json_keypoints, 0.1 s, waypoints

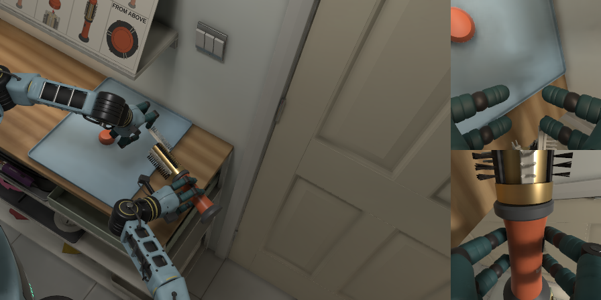R 567 44 101, 92 11 -39, 40 -7 92, 34, tips 18 -25 130, 19 25 130, -19 24 130, -19 -24 130. L 535 283 117, 47 20 -86, 87 9 49, 29, tips 19 22 109, 19 -23 109, -19 -22 109, -19 22 109. Base. Camera 178 -460 1213, 40 42 -81, 84 -53 13
{"right": {"points": [456.7, 30.1, 147.0, 555.9, 45.7, 76.0, 577.2, 41.9, 125.4], "thumb": [17.7, -25.3, 129.8], "index": [18.6, 24.8, 130.4], "middle": [-18.6, 24.4, 130.2], "ring": [-18.6, -24.3, 130.5]}, "left": {"points": [478.7, 258.5, 220.6, 555.9, 284.8, 129.3, 513.5, 280.7, 105.3], "thumb": [18.5, 22.2, 108.7], "index": [18.6, -23.0, 109.0], "middle": [-18.6, -22.3, 109.0], "ring": [-18.6, 22.4, 109.0]}, "base": [0.0, 0.0, 0.000]}

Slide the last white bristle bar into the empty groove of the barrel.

{"right": {"points": [456.8, 29.8, 147.7, 559.0, 45.2, 83.6, 574.4, 42.3, 119.5], "thumb": [17.8, 5.0, 116.8], "index": [19.6, -21.0, 101.4], "middle": [-17.6, -20.7, 101.2], "ring": [-17.6, 20.6, 101.5]}, "left": {"points": [482.6, 229.4, 216.6, 559.7, 256.4, 125.3, 517.0, 253.4, 101.5], "thumb": [18.5, 22.1, 108.6], "index": [18.6, -22.1, 108.8], "middle": [-18.6, -22.6, 108.9], "ring": [-18.6, 21.9, 108.8]}, "base": [0.2, -0.4, -0.001]}
